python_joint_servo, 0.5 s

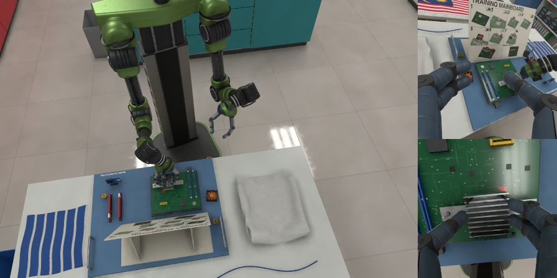R joints 8 0 117 37 -98 103, 498 -221 834, 20 -8 -98, -25 -97 3, 51, tips 0 -33 145, 12 34 147, -12 34 146. L joints 7 3 135 84 -100 76, 491 63 1080, 62 -64 -45, -62 -75 23, 42, tips 0 30 145, 12 -29 147, -12 -29 147. Torso joints 568. Base. Camera 1243 -263 2247, -53 19 -83, 38 92 -3
right.servo_j([0.144, -0.008, 2.047, 0.651, -1.707, 1.806])
right.gripper.move(0.051)
right.move_thumb(0.000, -0.033, 0.145)
right.move_index(0.012, 0.034, 0.147)
right.move_middle(-0.012, 0.034, 0.146)
left.servo_j([0.124, 0.056, 2.349, 1.468, -1.748, 1.319])
left.gripper.move(0.042)
left.move_thumb(0.000, 0.030, 0.145)
left.move_index(0.012, -0.029, 0.147)
left.move_middle(-0.012, -0.029, 0.147)
torso.move(0.568)
base.move(0.000, 0.000, 0.000)

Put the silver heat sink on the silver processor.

right.servo_j([0.143, -0.001, 2.063, 0.652, -1.726, 1.820])
right.gripper.move(0.064)
right.move_thumb(0.000, -0.042, 0.145)
right.move_index(0.012, 0.041, 0.147)
right.move_middle(-0.012, 0.041, 0.146)
left.servo_j([0.123, 0.056, 2.348, 1.468, -1.748, 1.319])
left.move_thumb(0.000, 0.031, 0.146)
